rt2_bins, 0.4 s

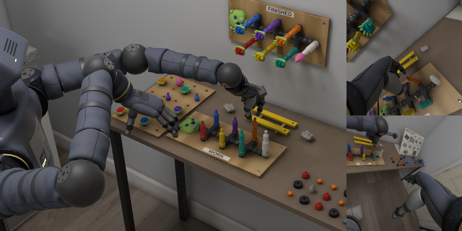R 433 -89 324, 0 0 -100, 100 0 0, 96, tips 15 -12 123, 21 106 124, 4 106 125, -13 107 122, -28 104 102. L 747 202 127, -1 -1 -100, -72 -70 1, 14, tips 15 -26 124, 16 -68 125, 6 -43 71, -10 -40 63, -21 -38 56. Base. Camera 485 -1261 1205, 1 81 -58, 100 -5 -7

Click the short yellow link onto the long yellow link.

0 128 128 128 128 128 128 0 128 128 128 128 128 128 128 128 128 128 128 128 128 128 128 82 157 136 129 128 84 216 128 128 128 128 128 128 128 127 130 128 128 129 128 128 129 128 128 128
